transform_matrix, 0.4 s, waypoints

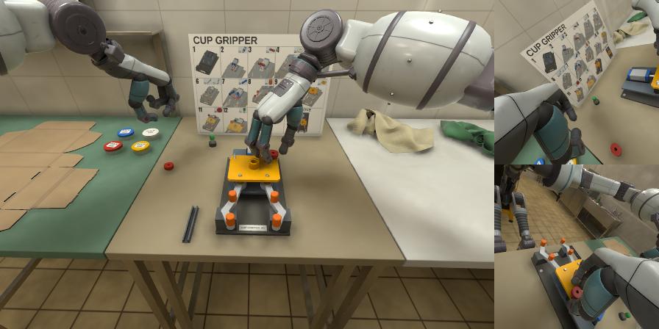R 721 -52 93, 1 1 -100, -52 85 0, 31, tips 22 33 153, 34 84 154, 9 84 154. L 823 246 125, 0 0 -100, -87 50 0, 8, tips 24 -38 133, 26 -78 136, 8 -54 93. Base. Camera 266 2 390, 80 2 -60, 2 -100 0
right matrix: -0.853 -0.522 0.012 0.721 -0.522 0.853 0.007 -0.052 -0.014 0.000 -1.000 0.093; gripper: 0.031; thumb: 0.022 0.033 0.153; index: 0.034 0.084 0.154; middle: 0.009 0.084 0.154
left matrix: -0.499 -0.867 0.000 0.823 -0.867 0.499 0.004 0.246 -0.004 0.002 -1.000 0.125; gripper: 0.008; thumb: 0.024 -0.038 0.133; index: 0.026 -0.078 0.136; middle: 0.008 -0.054 0.093
base: 0.000 0.000 0.000

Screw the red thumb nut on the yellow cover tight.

right matrix: -0.141 -0.990 -0.002 0.722 -0.990 0.141 0.000 -0.050 0.000 0.002 -1.000 0.094; thumb: 0.021 0.033 0.153; index: 0.034 0.084 0.155
left matrix: -0.499 -0.867 0.000 0.823 -0.867 0.499 0.003 0.247 -0.002 0.001 -1.000 0.124; gripper: 0.007; thumb: 0.024 -0.038 0.134; index: 0.026 -0.078 0.135
